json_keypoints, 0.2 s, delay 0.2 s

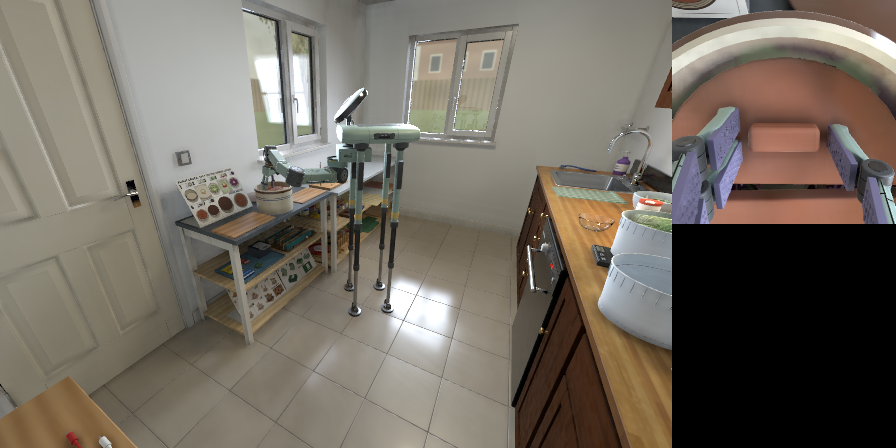R 687 -86 926, 17 -11 -98, -55 -83 0, 64. Base. Camera 383 1782 1467, -8 -91 -41, -100 8 -1
{"arm": {"points": [666.2, -73.1, 1043.7, 709.7, -51.3, 926.3, 663.3, -120.9, 926.0]}, "base": [0.0, 0.0, 0.000]}

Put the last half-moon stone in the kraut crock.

{"arm": {"points": [665.2, -76.6, 1074.1, 708.9, -54.9, 956.7, 662.4, -124.6, 956.5]}, "base": [0.1, 0.1, 0.000]}
